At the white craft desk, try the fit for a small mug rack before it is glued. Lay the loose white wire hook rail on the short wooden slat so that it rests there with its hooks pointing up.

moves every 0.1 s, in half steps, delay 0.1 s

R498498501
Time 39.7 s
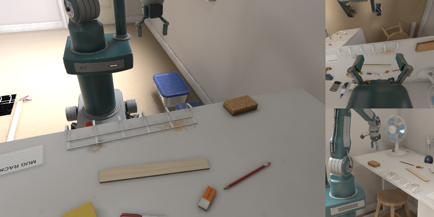C539 R493571431500600499597500524070

R496502495500506500500
R494508485500516500497
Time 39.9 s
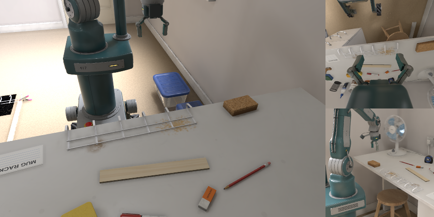C539 R493572431500600499597500524070

R491520467500530500500
R486532452500544500492
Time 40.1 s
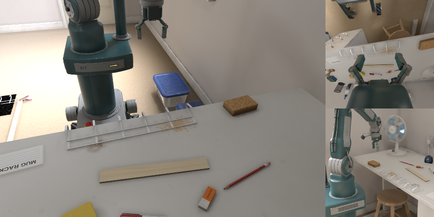C539 R492572429500600499598500519067

R484540442500556500500
R482544436500562500491
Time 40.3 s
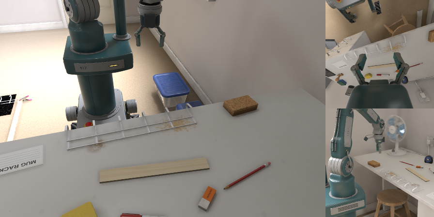C539 R491577422500600500600500497060

R481546433498564499500
R482546435498564499500
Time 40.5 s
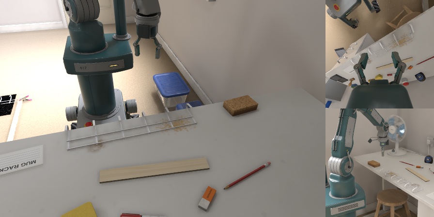C539 R489583415500600500596500473053

R483544434500562500500
R483546434500562500500
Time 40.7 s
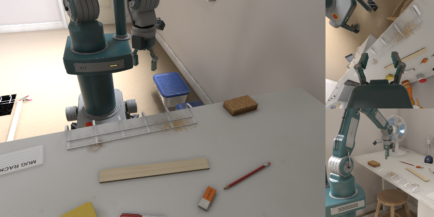C539 R487588408500600500587500451053

R482546435498564501500
R481546433498564501500
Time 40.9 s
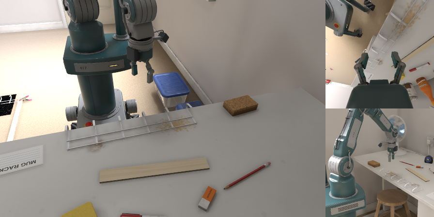C539 R486592402500600500577500436053

R482548436500562500500
R483554440500560500500
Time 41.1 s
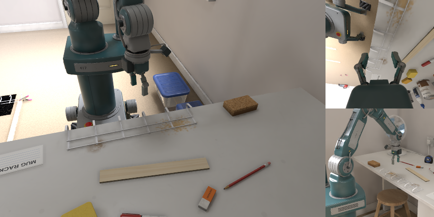C539 R483599393500600500554500416053

R486558450498544499500
R490560463498520499500
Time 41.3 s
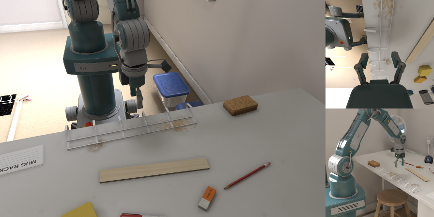C539 R482606386500600501535501406053

R494554479
R495542489
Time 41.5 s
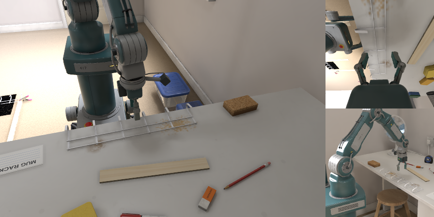C539 R481613383500600500530500405053

R497528497
R498518501
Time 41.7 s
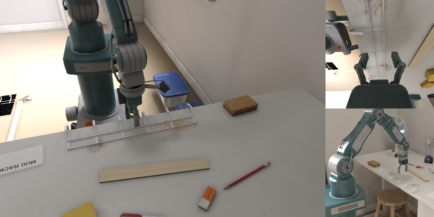C539 R481616382500600500530500405053

R498508501
hold
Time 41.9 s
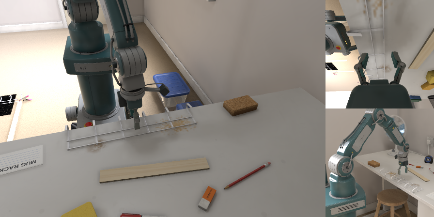C539 R481619382500600500530500405053

R499498502
R499498502
hold
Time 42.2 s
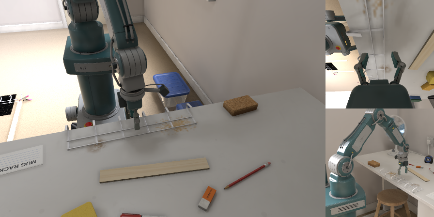C539 R481619382500600500530500405053

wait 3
R496494501
hold
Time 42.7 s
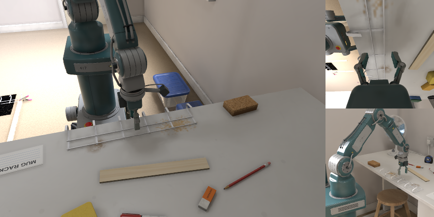C539 R481619382500600500530500405053

R497496503
hold
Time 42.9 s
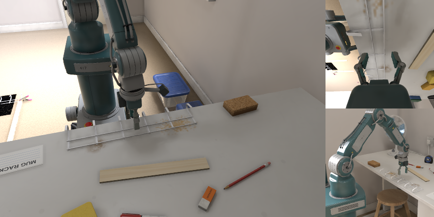C539 R481619382500600500530500405053

hold
hold
R499506502
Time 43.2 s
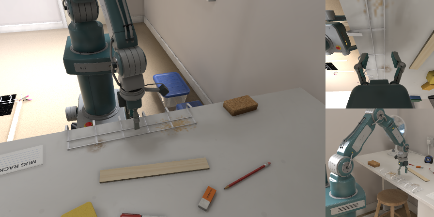C539 R481619382500600500530500405053

R497518505
R498532507
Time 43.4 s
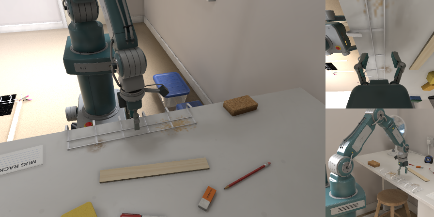C539 R481620382500600500530500405053

R498538507501498502500
R497534505
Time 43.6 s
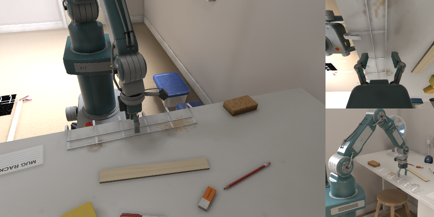C539 R481625383500600500531500405053

R497526503
R498516501
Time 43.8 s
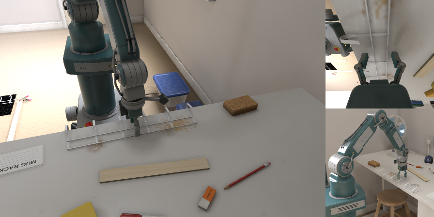C539 R480628383499600500531501405053

R498510501
hold
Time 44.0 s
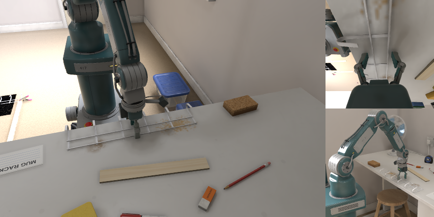C539 R480630383499600500531501405053

hold
R498498501499500498460
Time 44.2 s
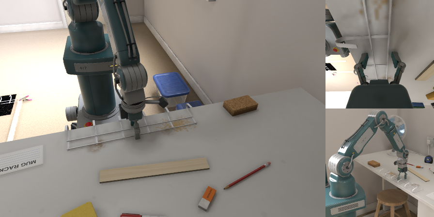C539 R480631383499600500531500405053

R498498501499500498460
R499496502500500500460
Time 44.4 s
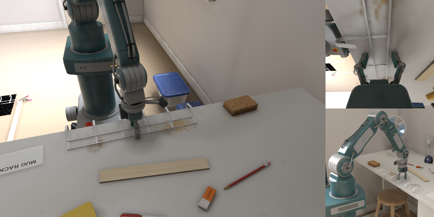C539 R480631383500600500531500405050

R499496502500500500460
R499500502500500500490
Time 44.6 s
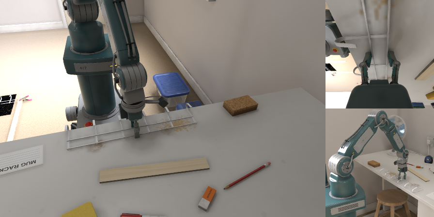C539 R481631383500600500531500405037

R498500501500500500490
R498500501500500500490
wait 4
R498484499
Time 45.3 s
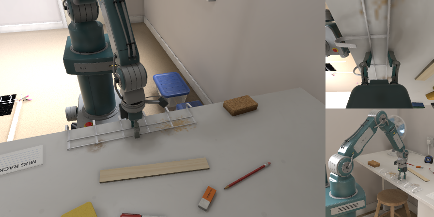C539 R481631383500600500531500405037

R500468494500502500500
R509446479500504500500
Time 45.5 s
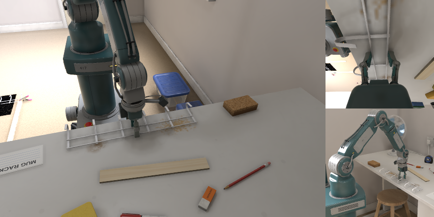C539 R481629383500600500531500405037

R516436462500506500500
R526446439500508500500
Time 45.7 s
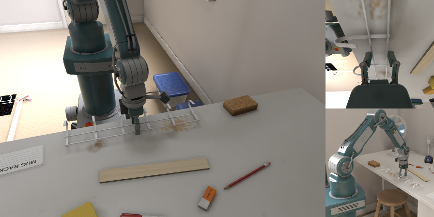C539 R482623379500600500529500404037

R535468417500510500500
R540486406500510500500
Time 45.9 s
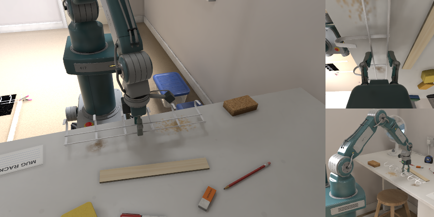C539 R485618372500600500526500403037

R540496406499512498500
R539504408499510498500
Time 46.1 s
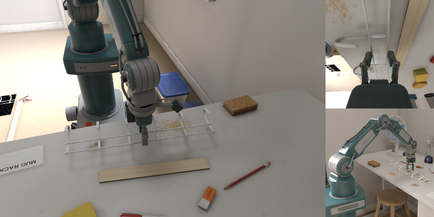C539 R490617361499600500522501402037

R536510415498510501500
R529516434
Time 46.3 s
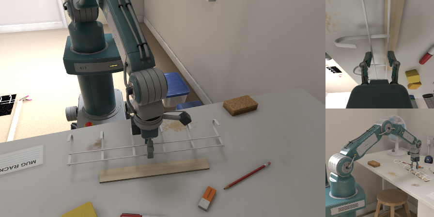C539 R494618351500600501518501402037

R520520455
R511518474
